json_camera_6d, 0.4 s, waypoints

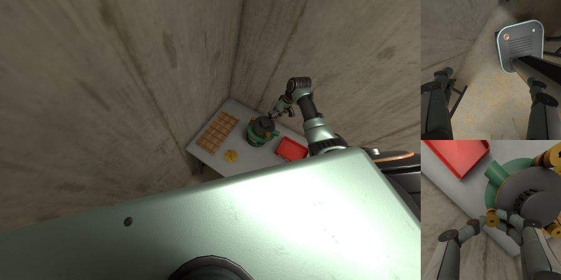R 376 -133 812, 0 43 90, -96 26 -13, 14, tips 0 -16 144, 12 15 146, -12 15 145. L -272 451 686, 0 44 90, 100 4 -2, 126, tips 0 75 146, 12 -74 147, -12 -74 147. Base. Camera 867, 0 -44 -90
{"right": {"position": [0.376, -0.133, 0.812], "rotation": [0.294, 0.863, -0.411, -0.956, 0.264, -0.130], "gripper": 0.014, "thumb": [0.000, -0.016, 0.144], "index": [0.012, 0.015, 0.146], "middle": [-0.012, 0.015, 0.145]}, "left": {"position": [-0.272, 0.451, 0.686], "rotation": [0.040, -0.899, 0.436, 0.999, 0.036, -0.016], "gripper": 0.126, "thumb": [0.000, 0.075, 0.146], "index": [0.012, -0.074, 0.147], "middle": [-0.012, -0.074, 0.147]}, "base": [0.000, 0.000, 0.000]}

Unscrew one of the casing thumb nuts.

{"right": {"position": [0.375, -0.133, 0.813], "rotation": [0.936, 0.318, -0.152, -0.353, 0.843, -0.407], "gripper": 0.000, "thumb": [0.000, 0.004, 0.135], "index": [0.012, 0.001, 0.139], "middle": [-0.012, 0.000, 0.139]}, "left": {"position": [-0.272, 0.450, 0.686], "rotation": [0.040, -0.899, 0.436, 0.999, 0.036, -0.016], "gripper": 0.126, "thumb": [0.000, 0.075, 0.145], "index": [0.012, -0.074, 0.147], "middle": [-0.012, -0.074, 0.147]}, "base": [0.000, 0.000, 0.000]}
